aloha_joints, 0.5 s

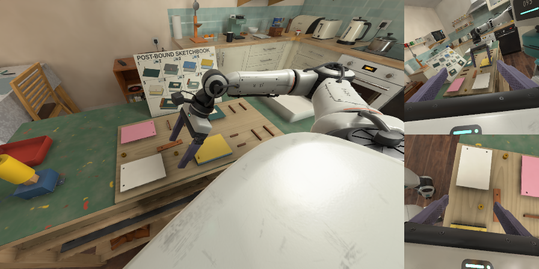R joints 74 76 -75 127 -84 63 -19, 397 -198 76, 19 46 -87, 92 -39 0, 117. L joints 31 45 -4 91 132 -90 103, 439 195 251, -4 -100 -7, -96 6 -27, 128. Torso joints 351. Base. Head -45 46. Camera 127 -56 461, 49 -49 -72, -70 -71 0
[0.542, 0.778, -0.068, 1.593, 2.310, -1.579, 1.803, 1.00, 1.287, 1.325, -1.316, 2.216, -1.470, 1.095, -0.329, 0.91, 0.351, 0.000, 0.000, 0.000, -0.779, 0.804]

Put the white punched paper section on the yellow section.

[0.545, 0.779, -0.068, 1.594, 2.311, -1.578, 1.807, 1.00, 1.371, 0.924, -1.399, 2.093, -1.660, 1.124, -0.022, 0.91, 0.349, 0.000, 0.000, 0.000, -0.776, 0.804]
